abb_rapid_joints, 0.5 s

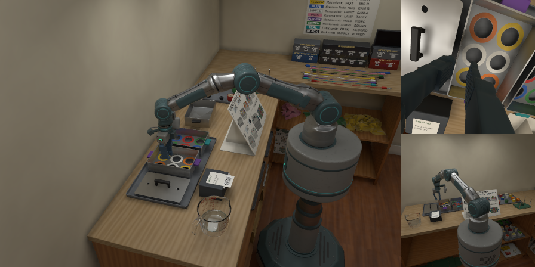R joints -22 59 55 -1 66 -158, 705 269 125, -1 -1 -100, 1 -100 1, 22. Torso joints 252. Base. Camera 157 1405 1116, 26 -77 -58, -95 -30 -3
MoveAbsJ [-22.4,59.1,55.0,-1.0,66.4,-158.0], vmax, fine, tool0;
g_MoveTo 22.4;
Set_torso [251.6];
Set_base [0.0,0.0,0.0];

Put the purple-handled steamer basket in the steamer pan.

MoveAbsJ [-22.5,59.2,54.9,-1.1,66.4,-157.9], vmax, fine, tool0;
Set_base [0.2,-0.5,0.0];
